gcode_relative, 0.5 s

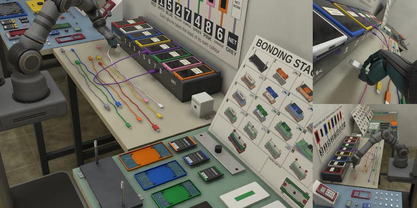R 492 171 35, 24 1 -97, 5 -100 0, 0, tips 15 31 91, 17 44 92, 5 37 58. Base. Camera -147 -1418 802, 41 74 -54, 88 -47 2

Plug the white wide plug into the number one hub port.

G91 G1 X5.1 Y-0.2 Z-2.7 A-0.1 B-0.3 C-1.3 S0.5
M100 (thumb) 0.0 3.6 -2.5
M100 (index) 0.4 -3.4 -2.6
M100 (middle) 0.0 -0.2 -1.7
